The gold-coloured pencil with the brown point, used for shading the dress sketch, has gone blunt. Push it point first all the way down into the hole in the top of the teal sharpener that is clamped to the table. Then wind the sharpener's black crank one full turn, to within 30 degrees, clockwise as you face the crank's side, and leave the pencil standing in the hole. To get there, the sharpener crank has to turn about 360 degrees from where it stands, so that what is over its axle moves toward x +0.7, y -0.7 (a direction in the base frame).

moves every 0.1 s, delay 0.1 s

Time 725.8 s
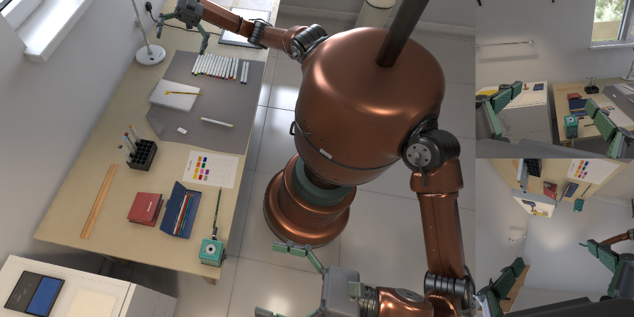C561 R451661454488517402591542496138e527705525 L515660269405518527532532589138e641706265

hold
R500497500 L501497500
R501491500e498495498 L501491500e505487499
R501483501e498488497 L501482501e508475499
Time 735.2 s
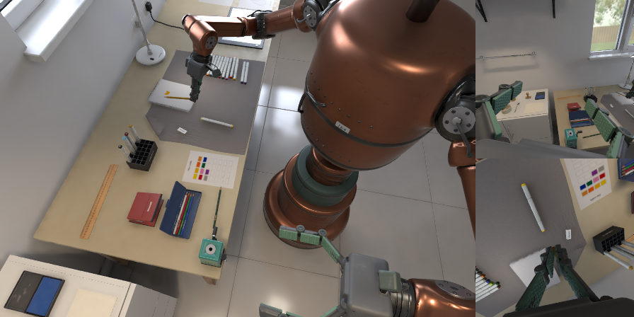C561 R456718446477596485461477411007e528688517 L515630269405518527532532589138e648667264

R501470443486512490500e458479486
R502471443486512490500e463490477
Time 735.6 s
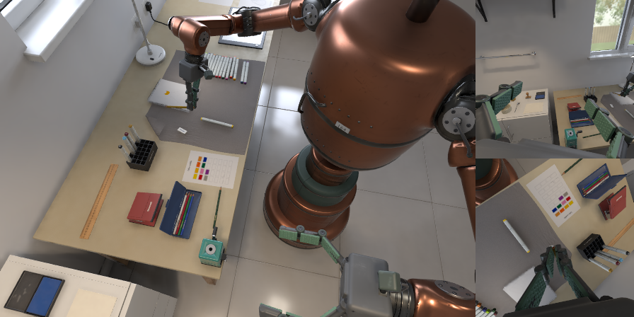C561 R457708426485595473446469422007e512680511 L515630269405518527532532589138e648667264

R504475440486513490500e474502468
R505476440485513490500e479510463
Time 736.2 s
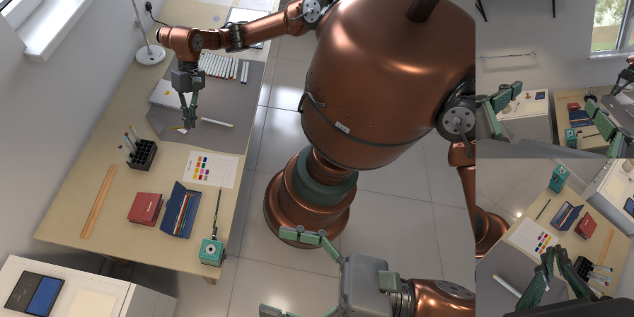C561 R459695394494587452424465446007e499684492 L515630269405518527532532589138e648667264

R509484436485513490500
R510485436485513490500
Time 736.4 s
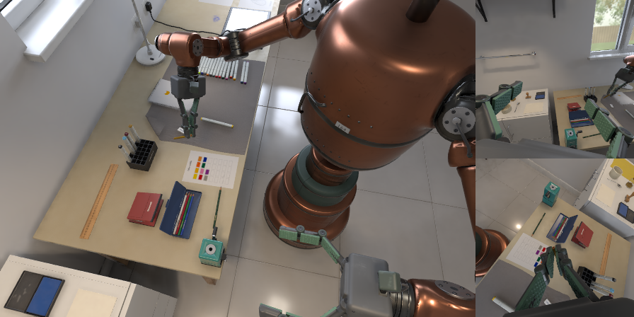C561 R461692382495583445417465456007e497687484 L515630269405518527532532589138e648667264

R511487436485513490500
R512487436485513490500e507521454
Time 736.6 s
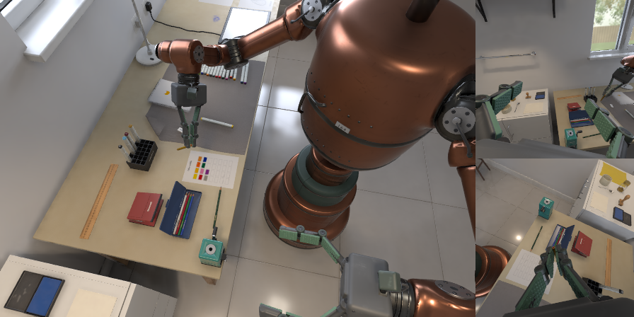C561 R463689371496578438412467465007e497690476 L515630269405518527532532589138e648667264

R512489437485513490500e511522454
R513490437485513490500e518525449
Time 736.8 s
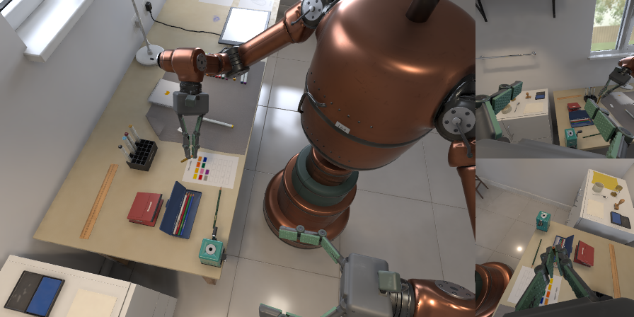C561 R465687359495573432408471475007e497693468 L515630269405518527532532589138e648667264

R513492438486513490500e522524449
R514493438486513491500
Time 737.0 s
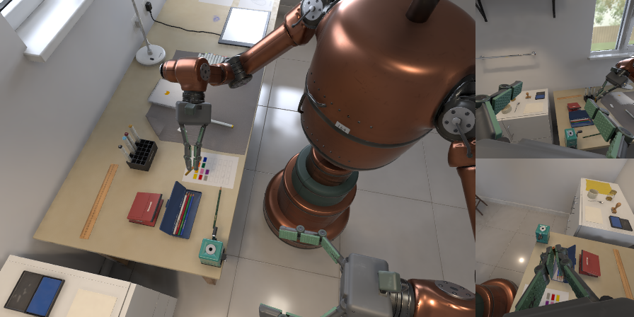C561 R467686351495568427405474483007e500697459 L515630269405518527532532589138e648667264

R515494438486513491500
R516496439486513491500
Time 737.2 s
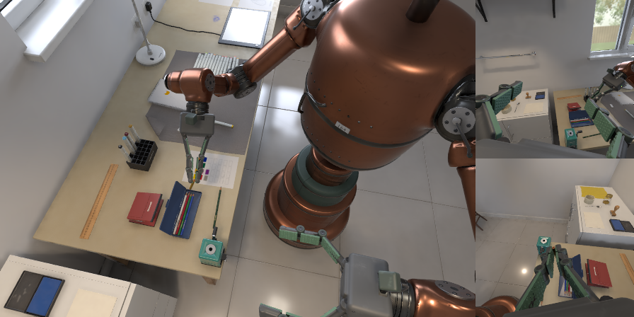C561 R470685337492561421402480494007e504701450 L515630269405518527532532589138e648667264

R516497439486513491500
R516498441487513491500
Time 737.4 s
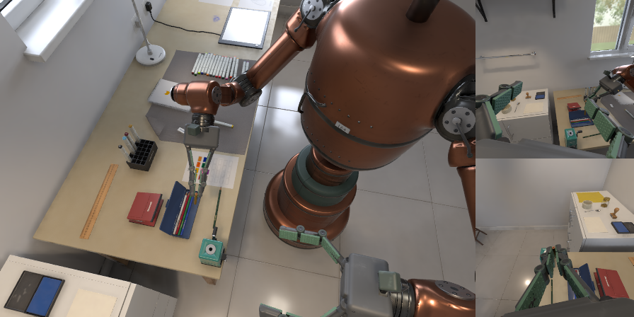C561 R472684326489555417401486504007e508704442 L515630269405518527532532589138e648667264

R515500445488511492500
R514502451490509493500
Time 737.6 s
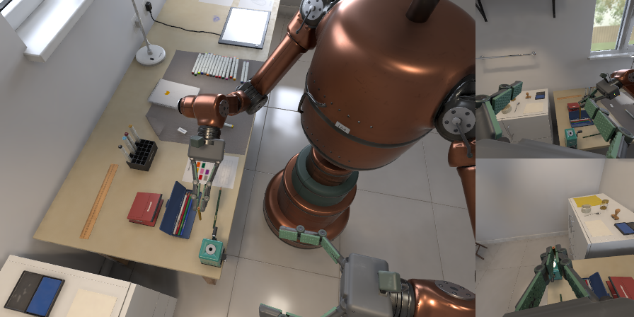C561 R475683315486549414401492512007e514706434 L515630269405518527532532589138e648667264

R511506462493506495500
R508509473495504497500
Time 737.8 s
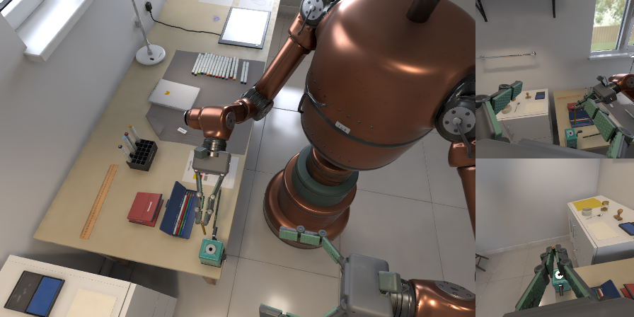C561 R478684306484545412402498517007e519708428 L515630269405518527532532589138e648667264

R505511485
R503511494499501500500
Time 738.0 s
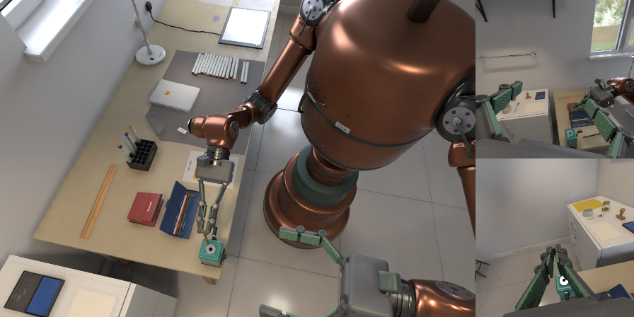C561 R479685302482543411402500519007e522708424 L515630269405518527532532589138e648667264

R500508499
R499506500
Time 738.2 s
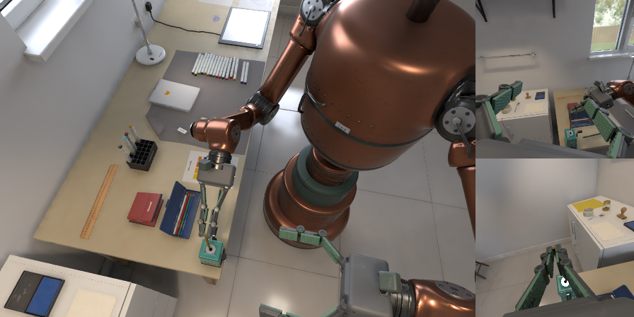C561 R480687301482542411402500520007e524709424 L515630269405518527532532589138e648667264

hold
hold
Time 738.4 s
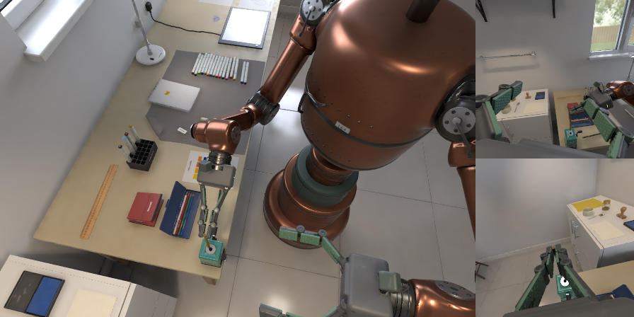C561 R480688301482542411402500520007e525709424 L515630269405518527532532589138e648667264

hold
R502505501
R503510501
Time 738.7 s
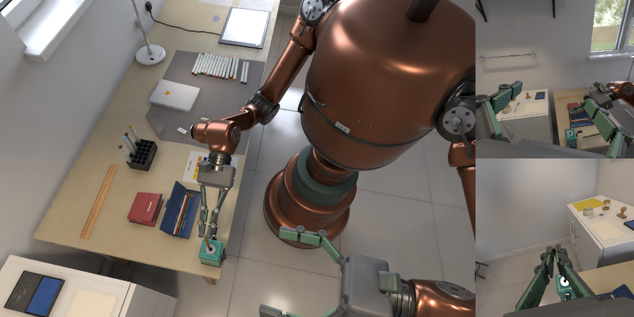C561 R480688301482542411402500520007e525709424 L515630269405518527532532589138e648667264

R503513501
R502513501
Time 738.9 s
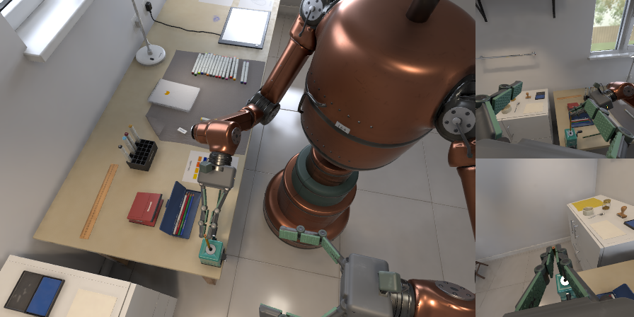C561 R480690301482542411402500520007e526710425 L515630269405518527532532589138e648667264

R500511501
R500509500
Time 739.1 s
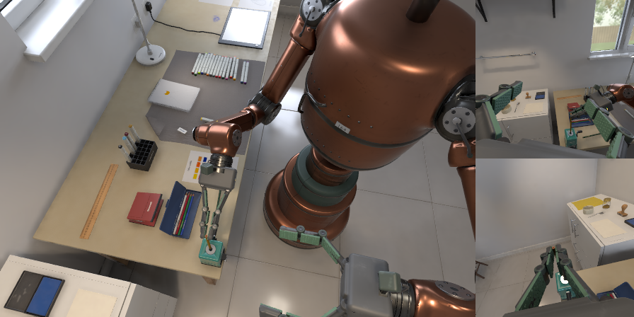C561 R480692301482542411402500520007e527711426 L515630269405518527532532589138e648667264

R500508500
R500507500
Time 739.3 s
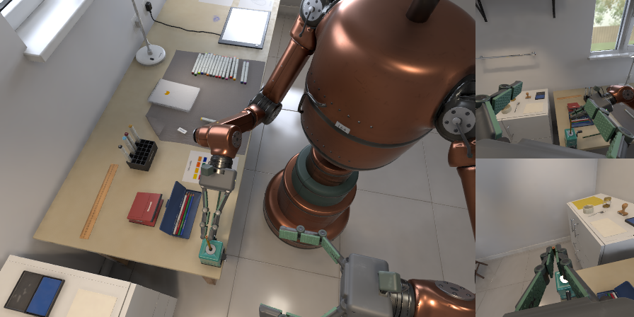C561 R480694301482542411402500520007e527711426 L515630269405518527532532589138e648667264

R500507501
R500506501
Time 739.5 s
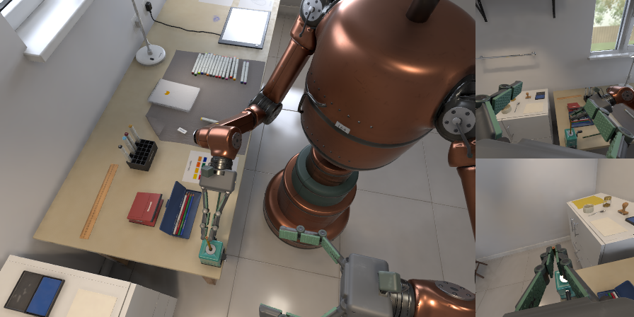C561 R480695301482542411402500520007e528712426 L515630269405518527532532589138e648667264

hold
hold
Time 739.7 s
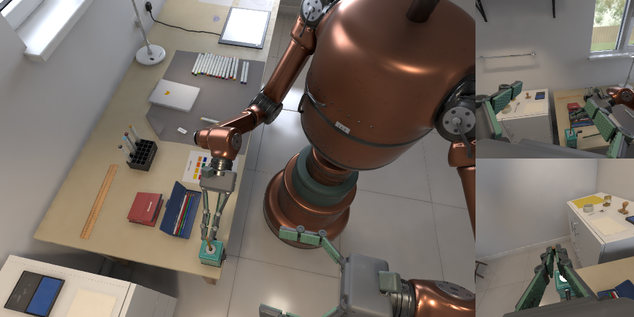C561 R480697301482542411402500520007e528712427 L515630269405518527532532589138e648667264

hold
R500506500
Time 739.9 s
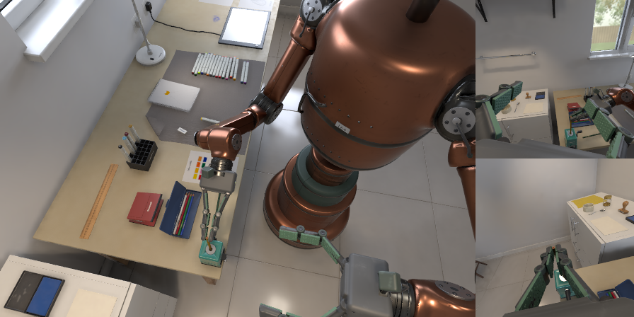C561 R480697301482542411402500520007e529712427 L515630269405518527532532589138e648667264

R500512500
R500516500
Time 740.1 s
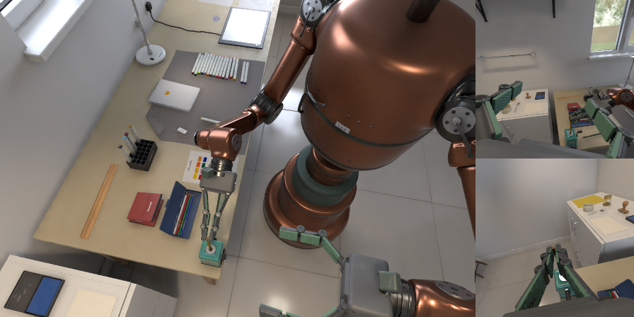C561 R480698301482542411402500520007e529712427 L515630269405518527532532589138e648667264

R500514501
R501510501
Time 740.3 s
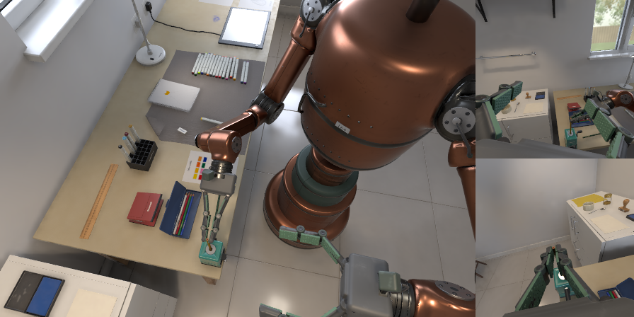C561 R480701301482542411402500520007e530713428 L515630269405518527532532589138e648667264

R500505501500500499529
hold
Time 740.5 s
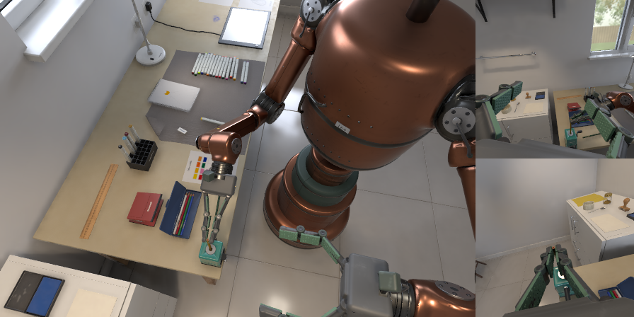C561 R480702301482542411402500520007e531713429 L515630269405518527532532589138e648667264

R500502500
hold
